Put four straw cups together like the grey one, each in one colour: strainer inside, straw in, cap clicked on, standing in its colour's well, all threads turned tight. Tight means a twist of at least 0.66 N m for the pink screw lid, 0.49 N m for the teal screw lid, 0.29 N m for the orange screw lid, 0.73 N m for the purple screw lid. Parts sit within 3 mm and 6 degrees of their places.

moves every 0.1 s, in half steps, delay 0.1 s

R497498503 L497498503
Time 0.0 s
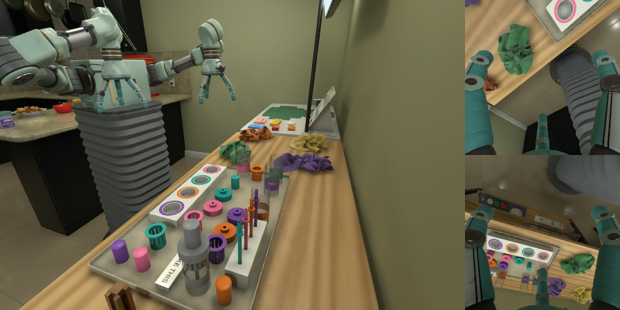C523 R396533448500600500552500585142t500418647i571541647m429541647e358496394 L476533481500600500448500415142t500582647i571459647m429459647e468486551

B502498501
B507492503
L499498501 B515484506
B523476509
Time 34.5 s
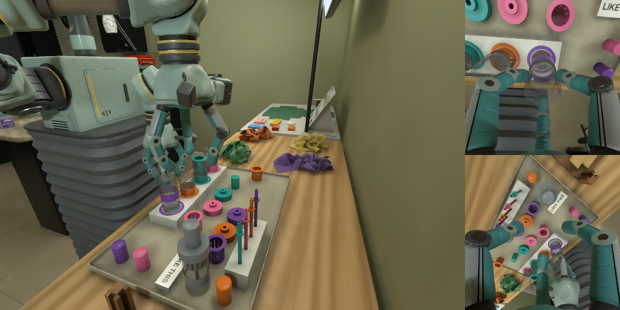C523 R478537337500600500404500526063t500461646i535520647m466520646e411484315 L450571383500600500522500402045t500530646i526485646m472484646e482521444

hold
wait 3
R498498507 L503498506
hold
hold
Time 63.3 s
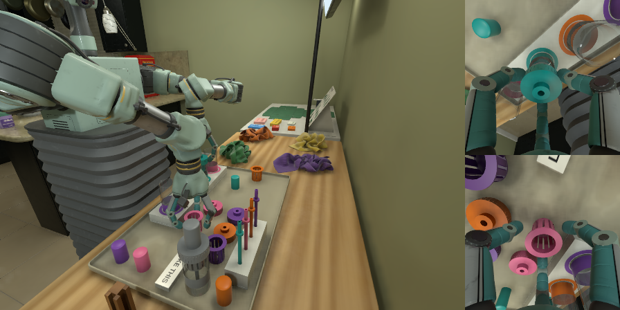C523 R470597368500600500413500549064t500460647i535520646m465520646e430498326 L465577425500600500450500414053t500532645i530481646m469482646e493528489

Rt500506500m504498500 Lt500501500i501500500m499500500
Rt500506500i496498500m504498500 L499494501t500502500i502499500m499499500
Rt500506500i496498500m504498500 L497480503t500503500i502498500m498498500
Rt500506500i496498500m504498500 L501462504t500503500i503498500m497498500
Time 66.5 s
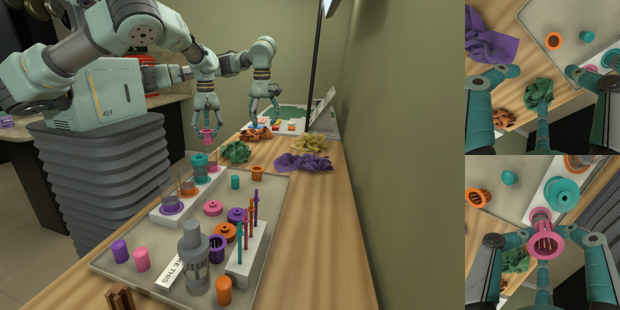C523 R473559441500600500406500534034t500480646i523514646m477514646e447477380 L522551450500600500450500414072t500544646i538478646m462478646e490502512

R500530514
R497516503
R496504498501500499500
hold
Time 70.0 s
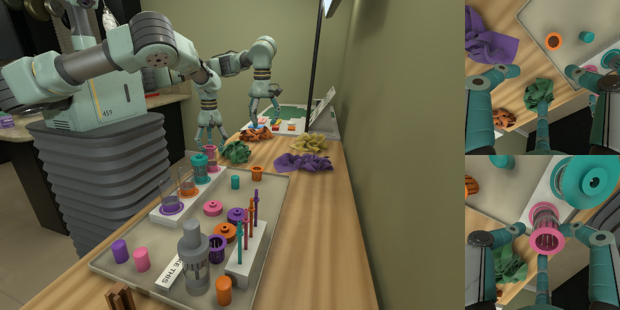C523 R475575447500600500405500532061t500462646i531518644m464521646e452487386 L522551450500600500450500414072t500544646i538478646m462478646e491502512

Ri509505502
Ri495497500
Ri491494500
Ri491494500
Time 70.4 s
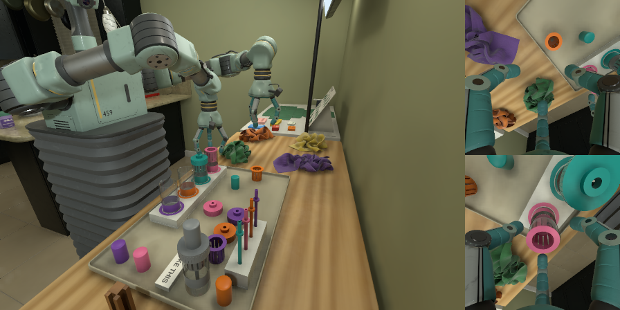C523 R475576446500600500405500532069t500460646i542524647m465520646e452488386 L522551449500600500450500414072t500544646i538478646m462478646e491502512

Ri495497500
R499494499501498499500t500496500i501501500m496502500
R496478493507488496500
R495458486514474492500
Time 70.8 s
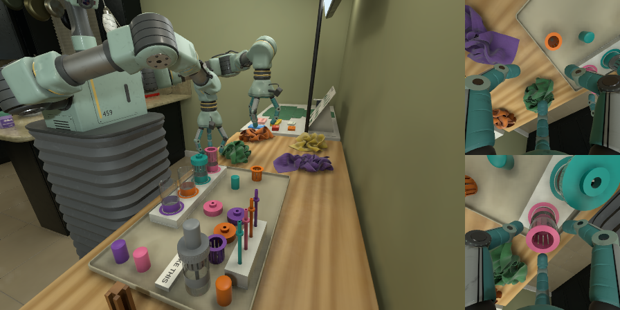C523 R475576446500600500405500531067t500459646i536521647m464521646e452488385 L522551450500600500450500414072t500544646i538478646m462478646e491502512

R488434470523456486500
R484418454532440481500
R480410439536430474500e457468350
R479408429539426469500
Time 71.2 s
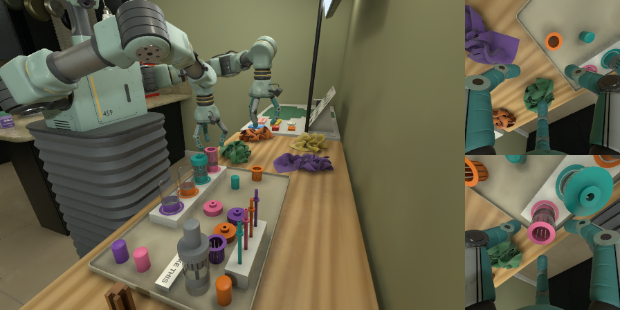C523 R473566442506599514400505507071t500457646i538522647m462522646e448482368 L522551450500600500450500414072t500544646i538478646m462478646e491502512

R477408426536426463500
R477410426535428458500 L494500497500498500500
R477410426532430453500 L486508485500486500500
R478412424531432448500 L475520468500470500500
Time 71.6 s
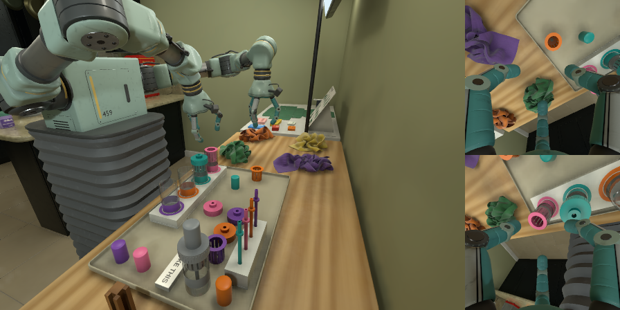C523 R471552432514592536407525473071t500457646i538522647m462522646e439480347 L522551449500600500450500413072t500544646i538478646m462478646e491502512

R477412423528434446500 L459536442501446499500e514550459
R477414423527436441500 L445550422501426499500e517564440
R477414423526440437500 L435560408500412500500
R478414424524442433500 L430566403500406500500
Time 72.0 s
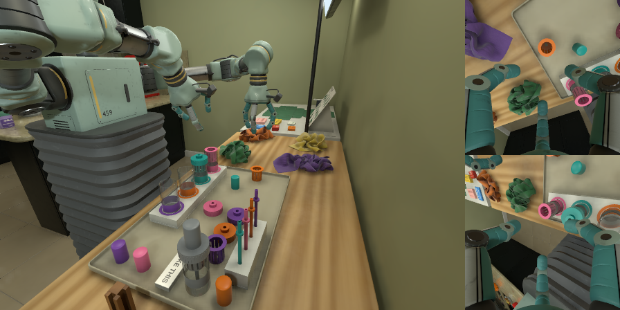C523 R467536419524577560439560448071t500457646i538522647m462522646e419488319 L516557440500600500478500402072t500544646i538478646m462478646e493511504

R478412424523448428500 L429566405500404500500
R478412427522450424500e402570425 L429564405500404500500
R478414427520456423500e408576438 L429566405499402499500
R479414429519460418500e414576450 L430566403499402499500e493566408
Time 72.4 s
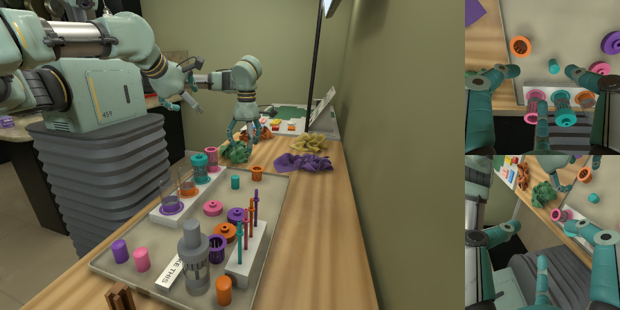C523 R465523408530559575478581445071t500457646i538522647m462522646e406497308 L506567426500600500525500403072t500544646i538478646m462478646e494520495

R479416429518464417500 L430566403499402499500e488554406
R479416429518468414500 L432566405500404500500e486542406
R481414430518474414500 L430566406500404500500e481538408
R481416433518480414500 L433566406500404500500e477536406
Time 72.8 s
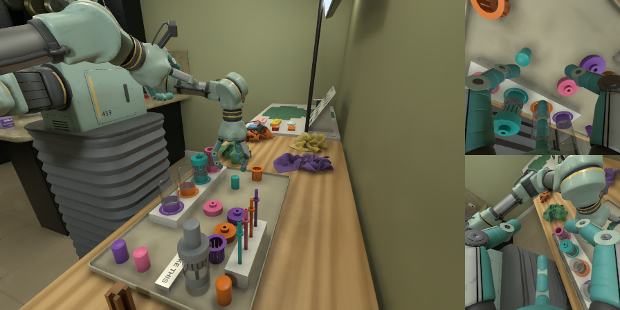C523 R462509396534536587528584454071t500457646i538522647m462522646e392509301 L495578410500600500572500431072t500544646i538478646m462478646e492529480

R482420437515486417500 L436562412499408499500e474534412
R483428444513490424500 L443554422499416499500e474526420
R487442457510494438500 L454542439497434500500e476522437
R491456470508496454500 L466530458499452501500e480518453
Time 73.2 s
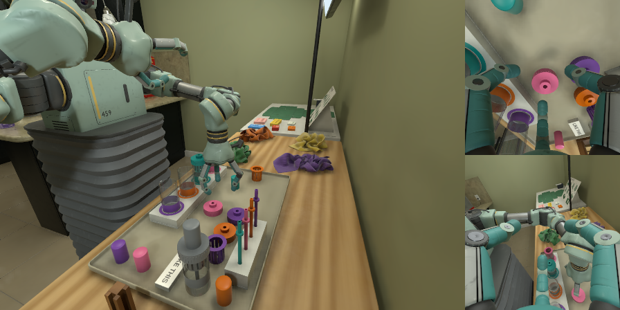C523 R458494384537508593571562466071t500457646i538522647m462522646e382521298 L483590393500600501598500481072t500544646i538478646m462478646e488535462

R493474484505498473500 L481516477499472501500e488510473
R496486496
hold
hold
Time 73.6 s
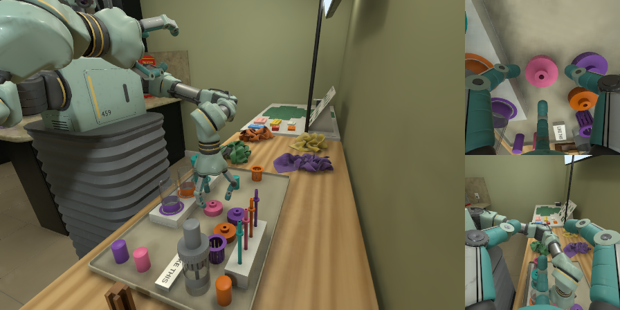C523 R457489381536500593580550469071t500457646i538522647m462522646e382524298 L480593389500600500600500497072t500544646i538478646m462478646e486536459

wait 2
L499498501
R500498506
R500498508
hold
R500498508
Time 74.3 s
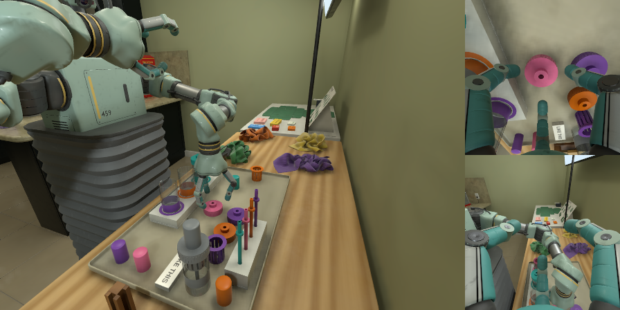C523 R458489381536500593580551469071t500457646i538522647m462522646e382524298 L480593389500600500600500497072t500544646i538478646m462478646e486537459

hold
hold
hold
L497508503
L497520503
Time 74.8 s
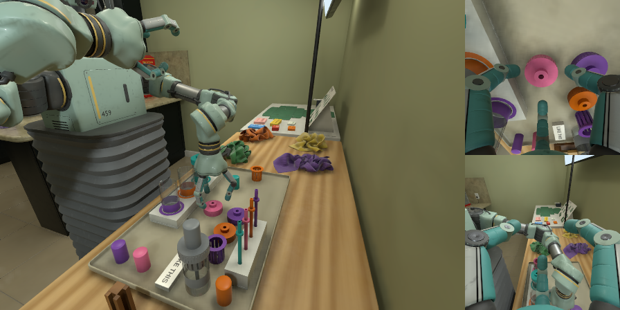C523 R458489381536500593580551469071t500457646i538522647m462522646e382524299 L480593389500600500600500497072t500544646i538478646m462478646e486537459

L497536503
L498542504
L500540503e494514497
L500530503e497504497
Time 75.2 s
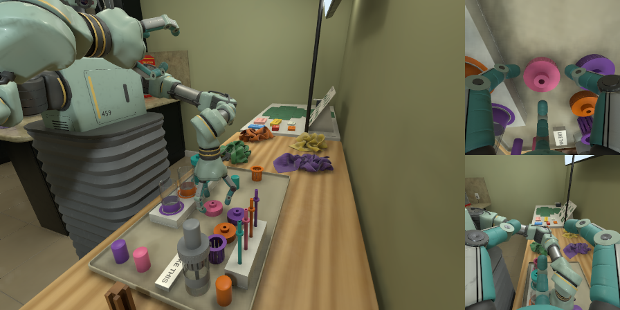C523 R458489381536500593580551469071t500457646i538522647m462522646e382524299 L480599389500600500600500497072t500544646i538478646m462478646e485540459

hold
L497506503
hold
hold
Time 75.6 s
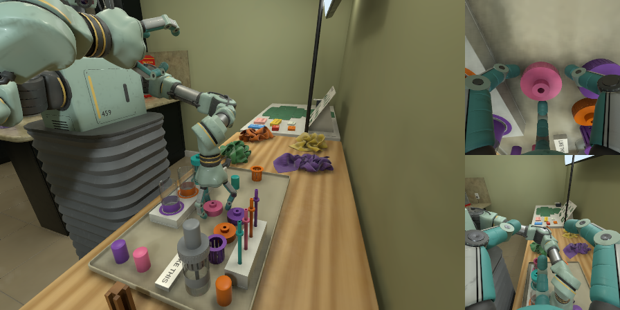C523 R458489381536500593580551469071t500457646i538522647m462522646e382524299 L480602389500600500600500497072t500544646i538478646m462478646e485540459

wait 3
L501496504
L501496507
hold
hold
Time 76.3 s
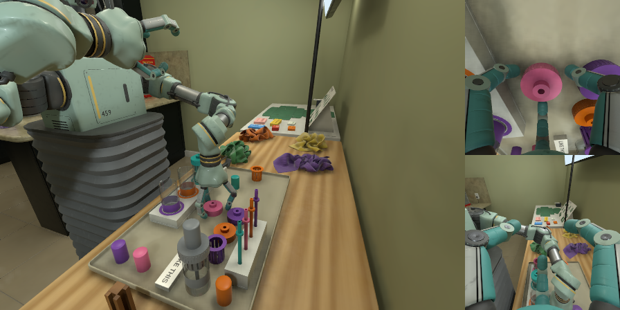C523 R458489381536500593580551469071t500457646i538522647m462522646e382524299 L480602389500600500600500497072t500544646i538478646m462478646e485540459

hold
L499498501
hold
Lt500496500i497502500m504502500
Lt500489500i490506500m510506500
L498500504t500489500m510506500
Lt500499500i499501500m501500500
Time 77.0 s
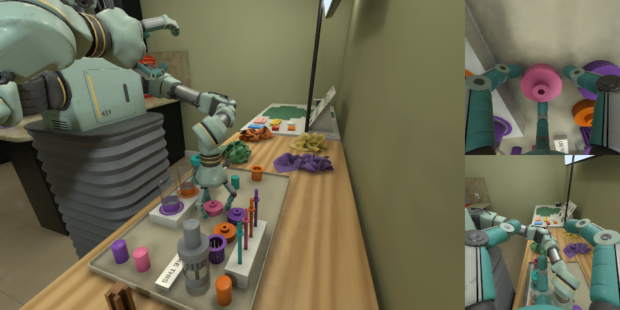C523 R458489381536500593580551469071t500457646i538522647m462522646e382524299 L480602389500600500600500497060t500537646i533481646m467481646e485540460

Lt500495499i492505498m509504498
Lt500486495i480511492m520511492
Lt500477492i470517486m530517486
L499498501
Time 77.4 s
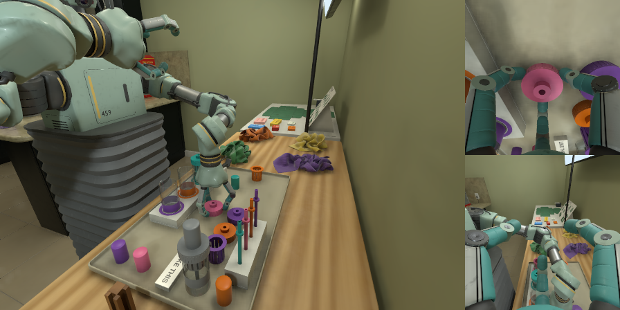C523 R458489381536500593580551469071t500457646i538522647m462522646e382524299 L480603389500600500600500497054t500535646i531483646m470483646e485540460

Li472516487
hold
L499494501
L500474503
L498448504499498499500
L498412504499492499500
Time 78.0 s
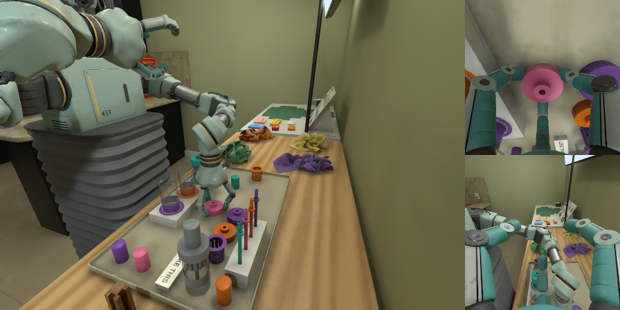C523 R458489381536500593580551469071t500457646i538522647m462522646e382524299 L480602389500600500600500497053t500534646i530483646m470483646e485540460

L497384508497480500500
L496370525494462503500
L494372549490442504500
L492390582489430505500
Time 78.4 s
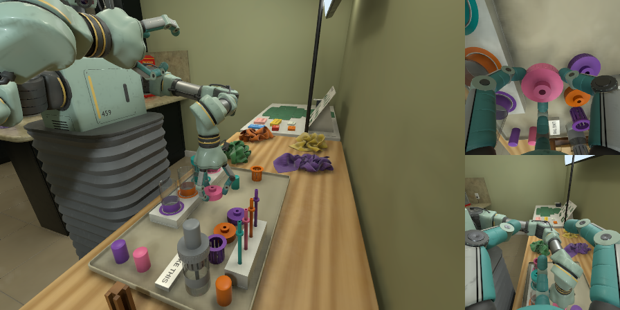C523 R458489381536500593580551469071t500457646i538522647m462522646e382524299 L480583391500600498599500510053t500534646i530483646m470483646e489528464

L491410607488422508500
L490432626490422510500
L488452635488420511500e508530633
R497496503 L486468643490422512500e496544639
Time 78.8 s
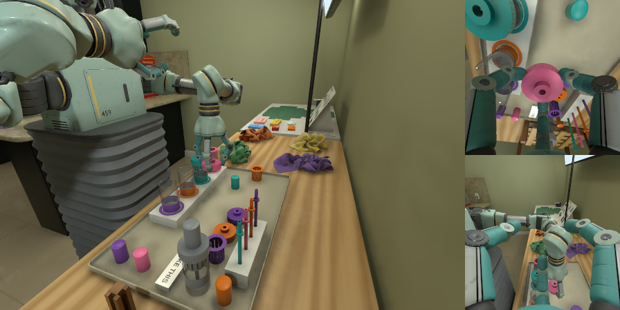C523 R458489382536500593580551469071t500457646i538522647m462522646e382524299 L479569407498600490586506551053t500534646i530483646m470483646e493528483

L486478645490422515500e485550644
R497496503 L488484647491422517500e475544648
L488488644491422517500
L488498635493428515500
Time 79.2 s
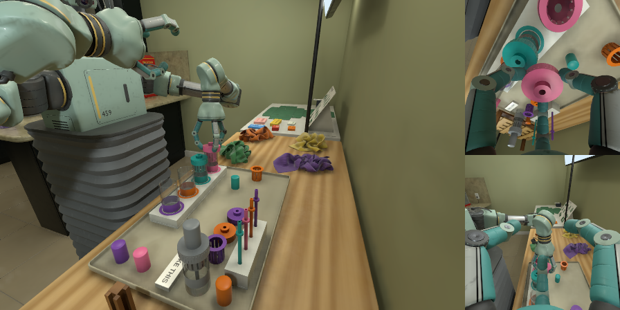C523 R458489381536500593580551469071t500457646i538522647m462522646e382524298 L477565430496598483555516582053t500534646i530483646m470483646e490536507

L488508619493436515500
L489520585495450513500
L492528552497464511500
L495522524498480507500
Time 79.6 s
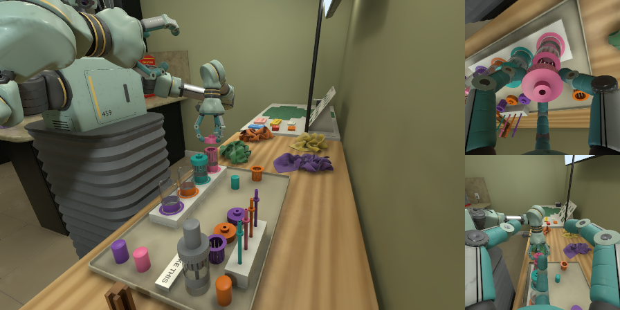C523 R458489382536500593580551469071t500457646i538522647m462522646e382524299 L475567449496597477521523595053t500534646i530483646m470483646e482542525

L497512508500490503500
hold
hold
Lm527515487
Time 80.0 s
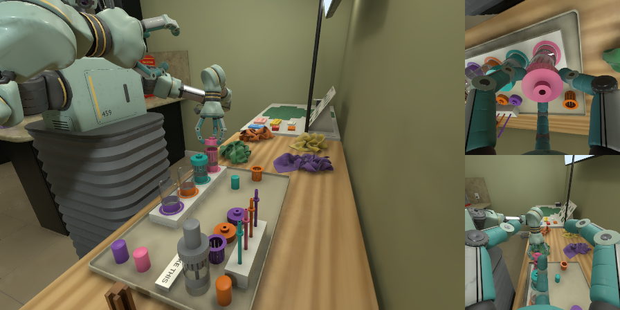C523 R458489382536500593580551469071t500457646i538522647m462522646e382524299 L475569450495597476514524596053t500534646i530483646m470483646e480544527

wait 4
L497498500
hold
hold
hold
L497508497
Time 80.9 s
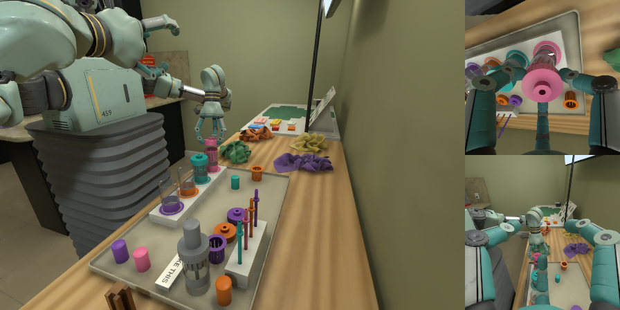C523 R458489382536500593580551469071t500457646i538522647m462522646e382524299 L475569450495597477514524596053t500534646i530483646m470483646e480544526

L494516494
L494520494
L496516496
L497508494
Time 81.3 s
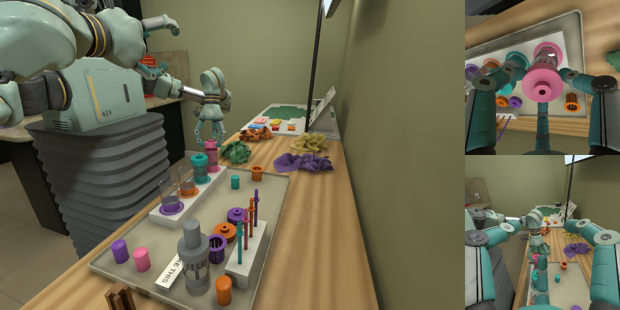C523 R458489382536500593580551469071t500457646i538522647m462522646e382524299 L474572449495597477514524596053t500534646i530483646m470483646e480546526

L496502493
L496498490
L495498489501500499500
L496500487511500497500
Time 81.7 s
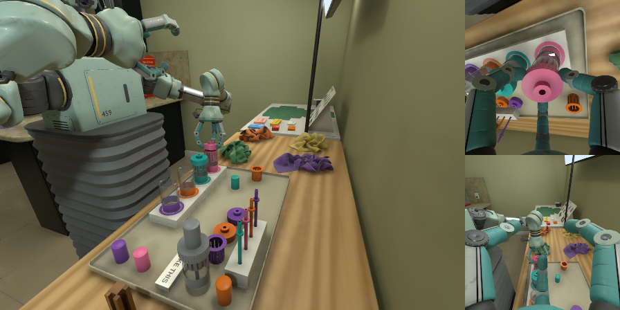C523 R458489382536500593580551469071t500457646i538522647m462522646e382524299 L474573447495597477514524596053t500534646i530483646m470483646e481546524

L496504487526500495500
L496506487537500493500e547440431
L496508490538500491500e546430432
L497510497529500492500e531446457
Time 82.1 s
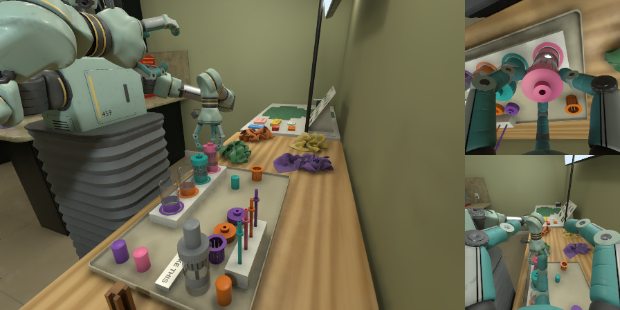C523 R458489382536500593580551469071t500457646i538522647m462522646e382524299 L474574446498599490515510598053t500534646i530483646m470483646e485542517

L500514506e512472481
Le501492499
hold
Lt500478492i473516488m527514488
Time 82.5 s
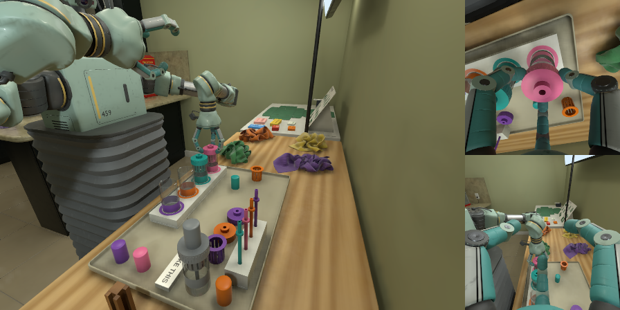C523 R458489382536500593580551469071t500457646i538522647m462522646e382524298 L474576446500600500515500599053t500534646i530483646m470483646e488535512

hold
hold
L499504501500544500500
L499506501500590500500
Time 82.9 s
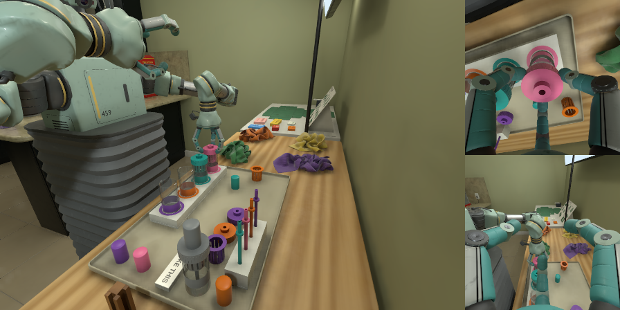C523 R458489381536500593580551469071t500457646i538522647m462522646e382524299 L474576446500600500518500598053t500534645i531483646m470483646e488535513

L499506501500630500500
L499506501500642500500
L500506503500646500500
L498506504500646500500
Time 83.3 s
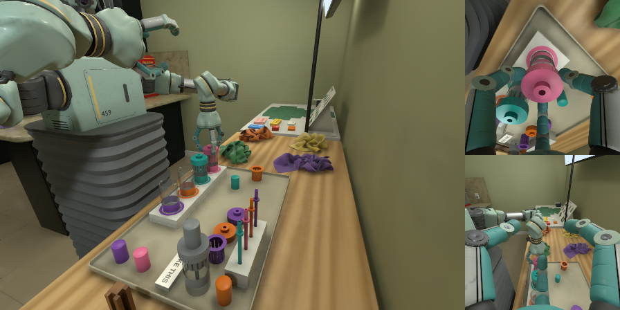C523 R458489382536500593580551469071t500457646i538522647m462522646e382524299 L474576446500600500573500568053t500534645i530483646m470483646e489530513

L498506504500646500500
L497506503500646500500
L497506503500646500500
L497506503500646500500
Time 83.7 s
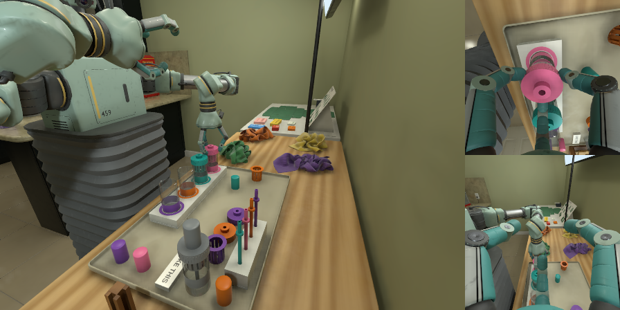C523 R458489381536500593580551469071t500457646i538522647m462522646e382524299 L474576446501600500600499493053t500534645i530483646m470483646e490522514

L498506504500646500500
L498502504500638500500
L498484504500600500500
L497460503500556500500
